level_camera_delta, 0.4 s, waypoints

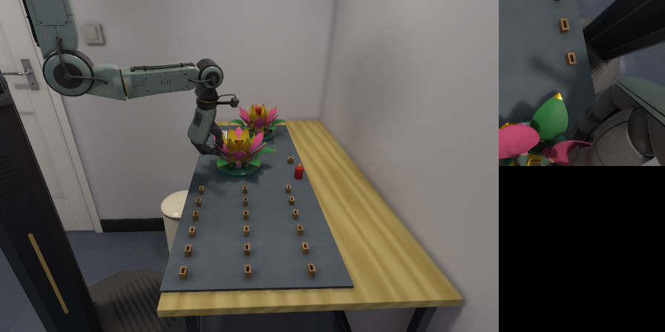R -109 405 886, 34 79 51, -68 58 -46, 0, tips 20 46 149, 31 63 150, 9 63 150, -13 51 67. Base. Camera 509, 0 47 88, 100 0 0

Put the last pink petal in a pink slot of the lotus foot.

R498500499500501500500t500499500i500501500m500501500r500500500 B500500500
